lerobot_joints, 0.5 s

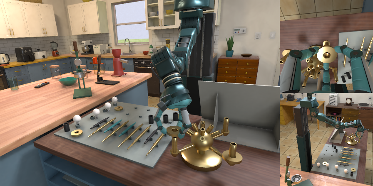R joints -6 58 50 29 -81 133, 685 114 166, 0 0 -100, -57 -82 0, 49, tips 0 -31 152, 29 17 152, -29 17 152. Torso joints 745. Base. Camera 1202 289 481, -82 -48 -31, -49 87 -6
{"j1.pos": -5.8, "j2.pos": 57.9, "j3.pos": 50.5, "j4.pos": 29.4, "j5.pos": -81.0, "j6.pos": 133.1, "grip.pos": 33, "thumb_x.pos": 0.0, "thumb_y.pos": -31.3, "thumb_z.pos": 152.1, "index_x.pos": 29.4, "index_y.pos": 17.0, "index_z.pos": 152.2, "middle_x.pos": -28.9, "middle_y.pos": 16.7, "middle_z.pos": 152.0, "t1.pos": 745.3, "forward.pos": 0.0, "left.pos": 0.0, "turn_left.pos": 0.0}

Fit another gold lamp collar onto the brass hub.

{"j1.pos": -5.9, "j2.pos": 57.6, "j3.pos": 49.2, "j4.pos": 29.3, "j5.pos": -79.9, "j6.pos": 131.9, "grip.pos": 23, "thumb_x.pos": 0.0, "thumb_y.pos": -9.8, "thumb_z.pos": 143.6, "index_x.pos": 2.5, "index_y.pos": 1.6, "index_z.pos": 139.5, "middle_x.pos": -2.2, "middle_y.pos": 1.4, "middle_z.pos": 139.4, "t1.pos": 745.3, "forward.pos": 0.0, "left.pos": 0.0, "turn_left.pos": 0.0}
